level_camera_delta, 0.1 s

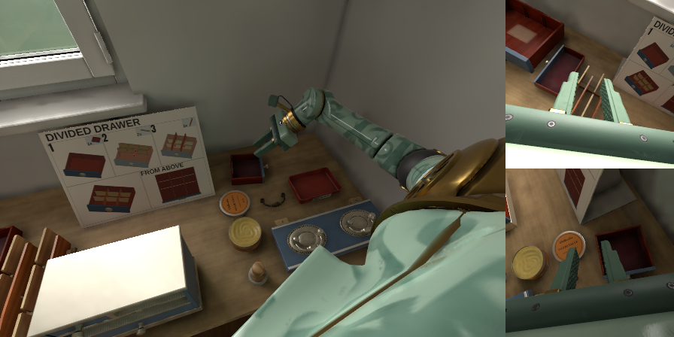R 17 486 518, -71 70 -5, -8 -1 100, 32. L -529 326 102, -50 56 66, 80 1 60, 32. Base. Head -42 48. Camera 668, 0 74 67, 100 0 0

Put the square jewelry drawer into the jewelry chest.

R522545510500501497500 L500500500 E500500
